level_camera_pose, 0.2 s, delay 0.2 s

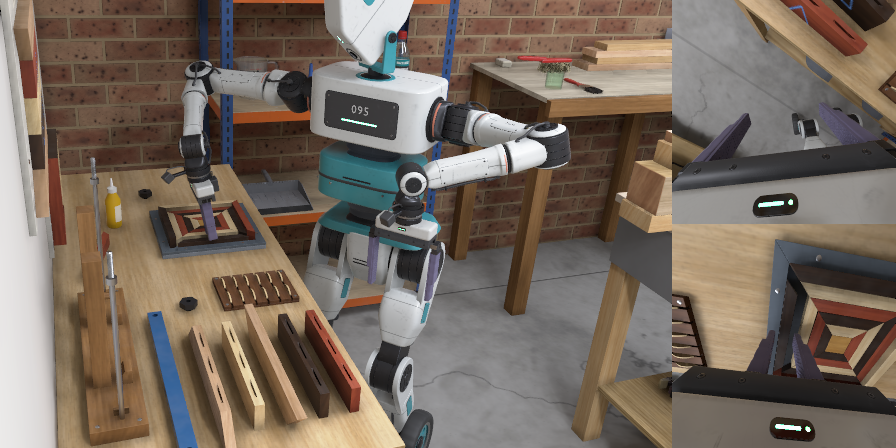R -297 905 1869, 16 98 6, -35 0 94, 34. L 192 819 1464, 0 100 0, -88 0 47, 128. Base. Camera 957, 2 42 91, 100 -6 0
R426726717516598506465500594034 L548705616500600500412500547128 B500500500

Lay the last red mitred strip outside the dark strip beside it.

R411715712508599506441500581034
